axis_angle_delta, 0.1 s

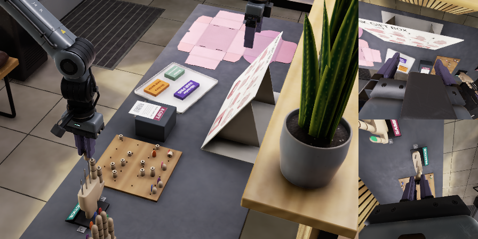R 274 -593 247, 0 1 -100, -100 0 0, 15. L 575 -54 377, 0 0 -100, 0 -100 0, 94. Base. Camera 821 -1441 1163, -25 73 -63, 94 35 3

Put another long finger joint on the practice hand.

right position: 0.0 0.0 -0.2; gripper: 0.0
base: 0.0 0.0 0.0
